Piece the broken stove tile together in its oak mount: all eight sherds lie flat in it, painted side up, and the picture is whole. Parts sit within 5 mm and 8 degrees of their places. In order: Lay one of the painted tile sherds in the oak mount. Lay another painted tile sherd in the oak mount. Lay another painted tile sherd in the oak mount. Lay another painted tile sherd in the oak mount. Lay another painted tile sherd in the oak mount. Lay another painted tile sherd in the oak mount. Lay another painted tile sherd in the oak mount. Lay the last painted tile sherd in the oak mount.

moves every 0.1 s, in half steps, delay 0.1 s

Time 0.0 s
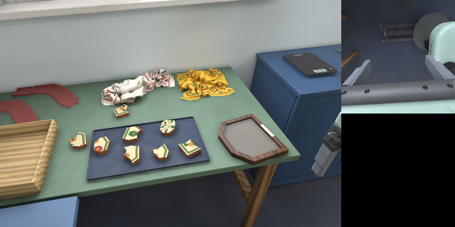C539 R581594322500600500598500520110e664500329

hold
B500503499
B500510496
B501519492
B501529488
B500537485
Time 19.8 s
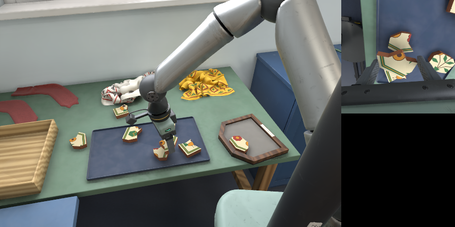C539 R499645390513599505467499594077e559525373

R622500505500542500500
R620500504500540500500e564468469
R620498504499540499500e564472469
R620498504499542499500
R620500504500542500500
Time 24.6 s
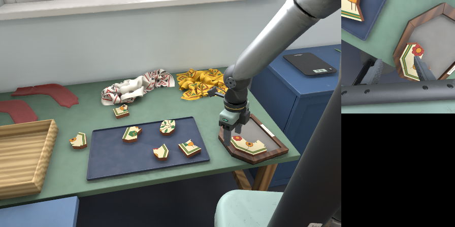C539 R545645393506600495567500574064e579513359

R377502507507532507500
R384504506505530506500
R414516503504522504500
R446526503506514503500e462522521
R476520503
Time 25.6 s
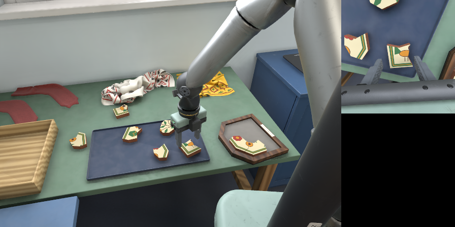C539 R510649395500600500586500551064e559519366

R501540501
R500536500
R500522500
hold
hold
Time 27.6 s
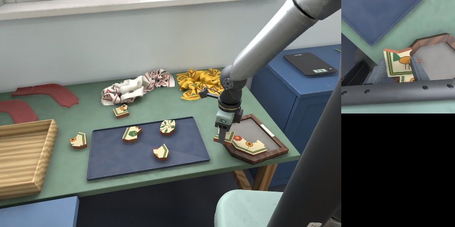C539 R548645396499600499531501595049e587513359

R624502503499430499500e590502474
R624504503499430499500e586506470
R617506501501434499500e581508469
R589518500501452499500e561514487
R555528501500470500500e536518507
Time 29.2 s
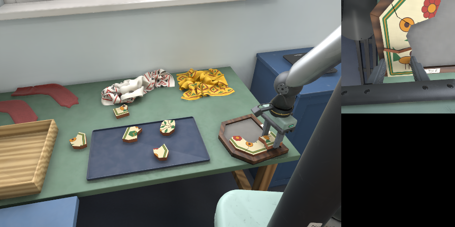C539 R583653396500600499465501594049e612518357

R500510500
R500508500
R501508499
R503508497
R501508499
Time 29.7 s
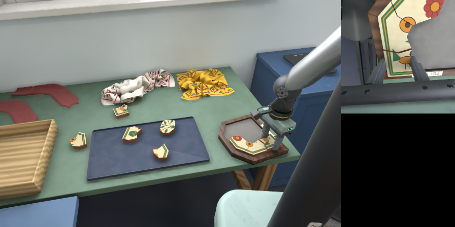C539 R583656396500600499465501594049e612520359

hold
R500502500
R500500500
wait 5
R500500500500500500514
R500500500500500500505
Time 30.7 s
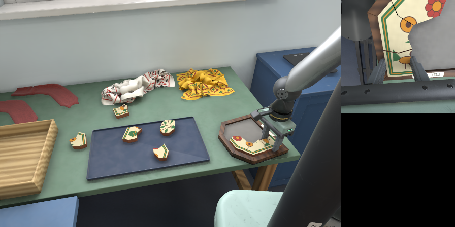C539 R583656396500600499465501594049e612520359

hold
hold
hold
hold
R500474500
R493450498500498500513
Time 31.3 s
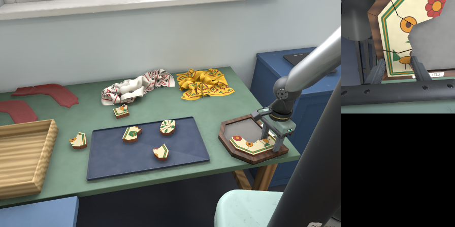C539 R583656396500600499465501594054e612520359

R456448497501482501500
R415460496500464500500
R391478494500456500500
R383492494500452500500
R380500493500450500500
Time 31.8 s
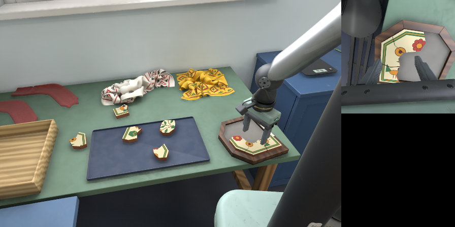C539 R564645395501600500441501581067e606515355

R379500492501450501500
R380500493501450501500e458528558
R380500493499450501500
R380500493499452501500
R380500493501452501500
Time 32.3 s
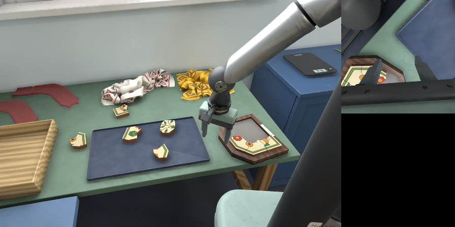C539 R530645393501600500410501543067e593522371

R380500493501450501500
R380500493500450500500
R381502492500452500500
R388504494501454501500
R417516495500466503500
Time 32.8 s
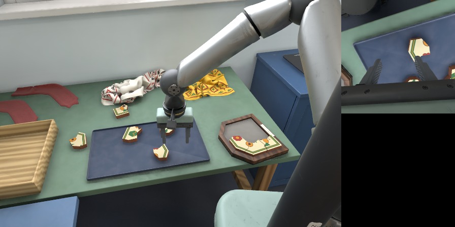C539 R494645391501600500400501493067e568536386

R449526498500480503500
R477520502501490501500e482524513
R493506498
hold
hold
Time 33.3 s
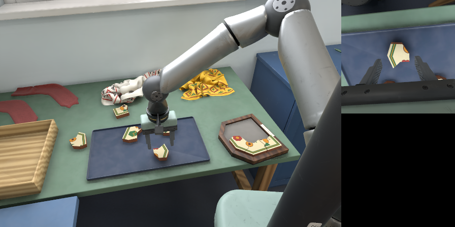C539 R487649390500600500402500483067e563542389

R500518503
R500534503499500499500
R499540501
R499536499
R499522499
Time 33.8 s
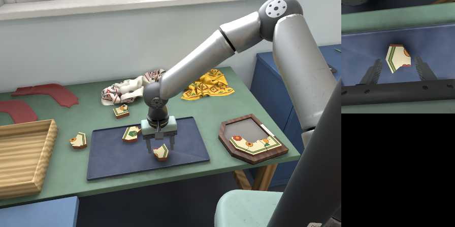C539 R486656391500600500401500483067e561545391

hold
hold
R500500500500500500475
hold
hold
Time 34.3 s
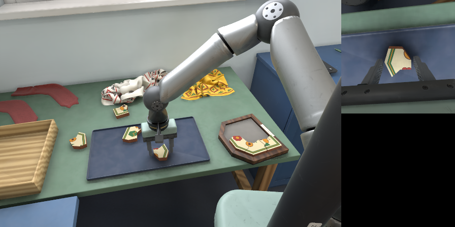C539 R486658391500600500401500483052e560546392

hold
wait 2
R501474501
R503450503500504500500
R518442505500526500500
R534448510500548500500
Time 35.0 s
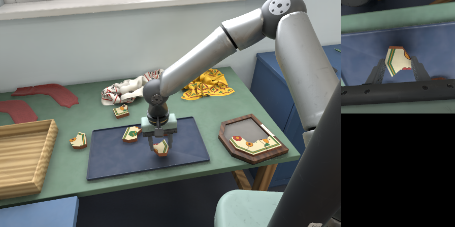C539 R488649391500600500400500491052e563540388

R543468512500560500500e535460476
R545492513500566500500
R547500516500568500500
R549500515500566500500
R549500515499566499500
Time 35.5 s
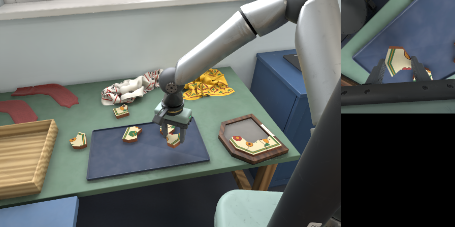C539 R499645395500600500411500546052e570532383

R548500513499568499500
R548498513500568500500
R548500513500568500500
R549500515500568500500
R549500515500566500500
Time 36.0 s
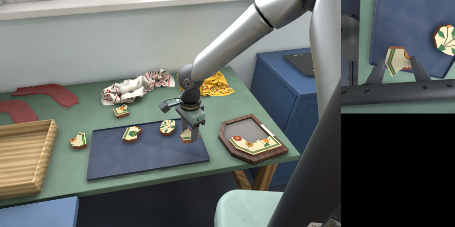C539 R513645399500600499458501591052e574525376

R549498515500566500500e515484481
R548500513500568500500
R548500513500568500500
R546500515500568500500
R549500515499568499500
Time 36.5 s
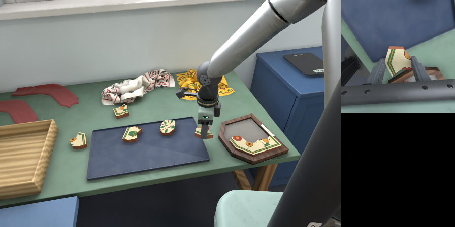C539 R526645402500600500523500597052e577519369

R549498515500566500500
R548498513500566500500
R548500513500568500500
R548502513500568500500
R549500515500566500500
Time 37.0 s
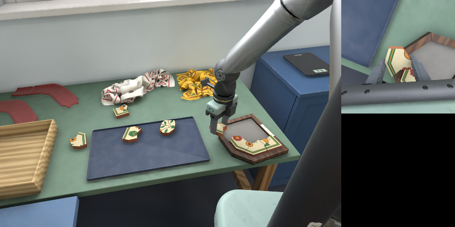C539 R540646406499600500578501562052e578516365

R547500516500566500500
R545506513500562500500
R534518510500548500500
R520528507500530500500
R508520503499514499500
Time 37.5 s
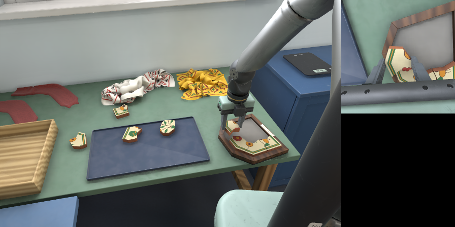C539 R551648410499600500599501512052e578515364

R503506500
hold
R500500500
hold
R500502500501500501500
R500506500
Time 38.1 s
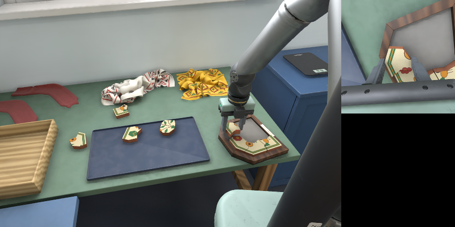C539 R552650410499600500600501508052e578517366

R501508499
R500510500
R500510500
R500510500
R500510500
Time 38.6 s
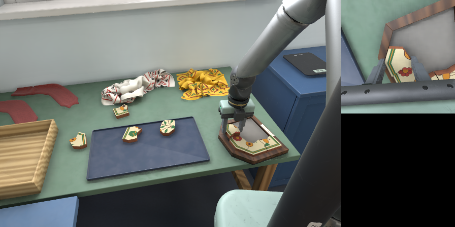C539 R552653410499600500600501508052e578518367

R500510500501500499500
R499510499
R497510497500498500500
R497508497
R499506499
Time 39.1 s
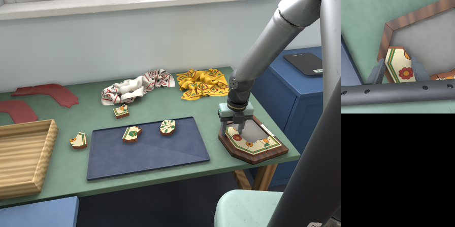C539 R552656410499600500600501509052e576519369

hold
hold
R500500500500500500515
R500500500500500500505
hold
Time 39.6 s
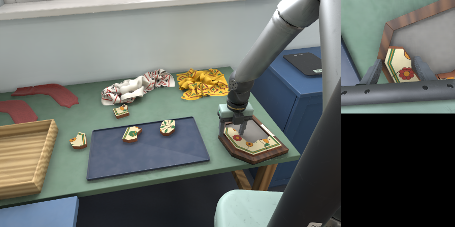C539 R552656409499600500600501509056e576520370

hold
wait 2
R500474500e515486484
R492448500500504500528
R455448498497518500500
R409460499494532500500
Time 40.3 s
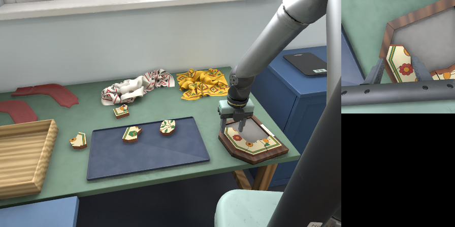C539 R551650409499600501600501508065e578517366

R385478499493540501500
R380492496493542501500
R376500497493544501500
R374500496494544503500
R376500497496544504500
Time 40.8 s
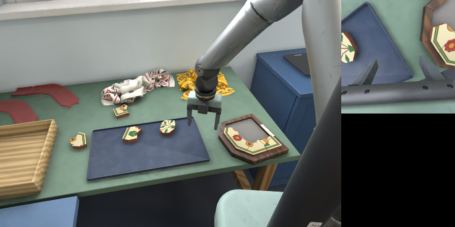C539 R521645409498600495596500470085e562519366

R376500497494544505500
R376500497494544505500e439534513
R375500500496544504500e439536510
R375500500496544504500
R374500499495544507500
